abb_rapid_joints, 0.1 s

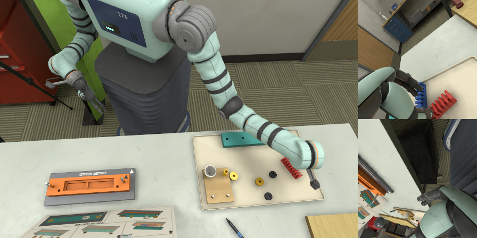R joints -9 18 -21 134 -138 75 -52, 307 -18 134, 43 87 24, -21 36 -91, 81, tips 13 -10 103, 18 89 104, 3 90 105. L joints 9 32 67 89 28 -140 123, 130 722 78, 0 0 -100, 83 -56 0, 33, tips 13 -17 104, 17 -63 106, 4 -62 105. Torso joints 219. Base. Camera 550 440 792, -45 -21 -87, -47 88 3
T_ROB_R: MoveAbsJ [-8.7,17.8,-20.8,134.4,-137.7,75.0,-52.1], vmax, fine, tool0;
T_ROB_R: g_MoveTo 80.6;
T_ROB_R: Set_thumb [12.6,-10.3,103.3];
T_ROB_R: Set_index [17.8,89.0,104.3];
T_ROB_R: Set_middle [3.4,89.6,105.3];
T_ROB_L: MoveAbsJ [9.2,31.7,67.0,88.9,28.2,-140.0,123.0], vmax, fine, tool0;
T_ROB_L: g_MoveTo 33.2;
T_ROB_L: Set_thumb [12.7,-16.7,104.2];
T_ROB_L: Set_index [17.3,-62.7,105.7];
T_ROB_L: Set_middle [3.5,-62.2,105.3];
Set_torso [218.5];
Set_base [0.0,0.0,0.0];

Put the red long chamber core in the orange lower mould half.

T_ROB_R: MoveAbsJ [-8.7,17.8,-20.9,134.3,-137.7,75.0,-52.1], vmax, fine, tool0;
T_ROB_L: MoveAbsJ [7.9,31.0,65.3,86.8,27.2,-136.0,123.4], vmax, fine, tool0;
T_ROB_L: g_MoveTo 33.3;
T_ROB_L: Set_thumb [12.9,-16.8,104.2];
T_ROB_L: Set_index [17.3,-62.6,105.7];
T_ROB_L: Set_middle [3.6,-62.3,105.7];
Set_base [0.2,-0.1,0.0];
